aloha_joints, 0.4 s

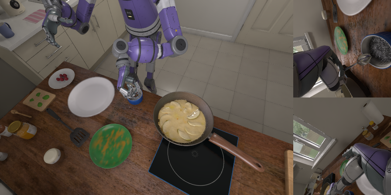R joints 41 30 -4 134 -122 68 -84, 461 -68 1195, 16 98 -11, 95 -18 -26, 96, tips 15 -12 123, 21 106 124, 4 106 125, -13 107 122. L joints 49 36 -40 115 -10 -98 -10, 513 295 984, 14 85 -50, -94 28 21, 0, tips 18 -37 106, 19 -52 107, 7 -44 67, -10 -42 59. Torso joints 482. Camera 777 532 1508, -44 -31 -85, -45 89 -9
[0.861, 0.633, -0.699, 2.003, -0.168, -1.712, -0.167, 0.00, 0.018, -0.037, 0.106, 0.019, -0.052, 0.107, 0.007, -0.044, 0.067, -0.010, -0.042, 0.059, 0.712, 0.518, -0.075, 2.347, -2.135, 1.184, -1.458, 1.00, 0.015, -0.012, 0.123, 0.021, 0.106, 0.124, 0.004, 0.106, 0.125, -0.013, 0.107, 0.122, 0.482]

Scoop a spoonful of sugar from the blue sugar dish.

[0.817, 0.623, -0.708, 1.945, -0.178, -1.642, -0.129, 0.00, 0.018, -0.041, 0.104, 0.019, -0.049, 0.106, 0.007, -0.044, 0.067, -0.010, -0.042, 0.059, 0.712, 0.518, -0.075, 2.348, -2.135, 1.184, -1.458, 1.00, 0.015, -0.012, 0.123, 0.021, 0.106, 0.124, 0.004, 0.106, 0.125, -0.013, 0.107, 0.122, 0.482]
